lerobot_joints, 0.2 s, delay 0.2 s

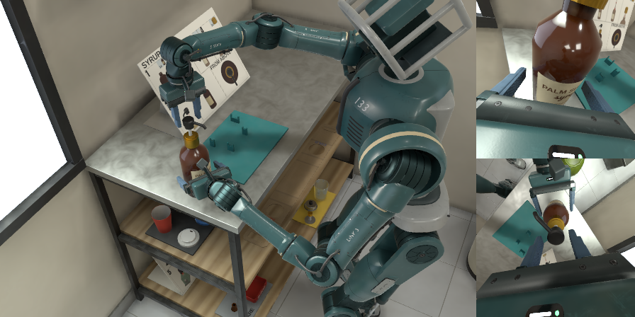R joints 104 6 -86 53 -83 103 -79, 562 -40 279, 0 -1 -100, 80 60 -1, 50. L joints 28 15 -34 92 -121 44 -32, 555 -27 82, 50 -79 -35, -85 -53 0, 110. Torso joints 420. Base. Camera 311 1024 1140, 8 -72 -69, -100 -5 -7
{"right_j1.pos": 103.6, "right_j2.pos": 6.0, "right_j3.pos": -85.8, "right_j4.pos": 52.6, "right_j5.pos": -82.9, "right_j6.pos": 103.0, "right_j7.pos": -78.7, "right_grip.pos": 46, "left_j1.pos": 27.8, "left_j2.pos": 14.8, "left_j3.pos": -34.0, "left_j4.pos": 92.0, "left_j5.pos": -120.6, "left_j6.pos": 43.6, "left_j7.pos": -32.4, "left_grip.pos": 100, "t1.pos": 420.1, "forward.pos": 0.0, "left.pos": 0.0, "turn_left.pos": 0.0}

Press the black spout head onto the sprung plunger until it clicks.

{"right_j1.pos": 110.2, "right_j2.pos": 13.9, "right_j3.pos": -87.6, "right_j4.pos": 67.4, "right_j5.pos": -74.6, "right_j6.pos": 104.5, "right_j7.pos": -70.8, "right_grip.pos": 46, "left_j1.pos": 22.3, "left_j2.pos": 24.7, "left_j3.pos": -29.2, "left_j4.pos": 105.3, "left_j5.pos": -116.6, "left_j6.pos": 47.2, "left_j7.pos": -29.2, "left_grip.pos": 100, "t1.pos": 420.2, "forward.pos": -0.3, "left.pos": -0.1, "turn_left.pos": 0.0}
